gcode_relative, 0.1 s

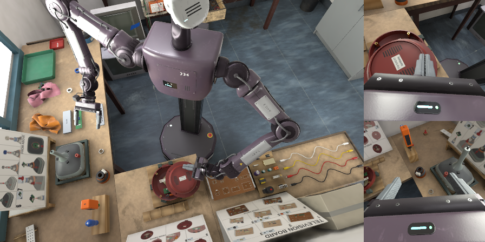R 347 -440 304, 82 7 -57, 9 -100 0, 110. L 388 96 137, -1 -82 -57, -100 1 0, 1. Base. Camera 614 180 1255, -39 -14 -91, -27 96 -3

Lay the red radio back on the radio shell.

T1 G91 G1 X-0.4 Y0.2 Z0.2
T2 G91 G1 X-0.2 Y-0.5 Z-0.7 A0.0 B0.0 C0.0 S0.0
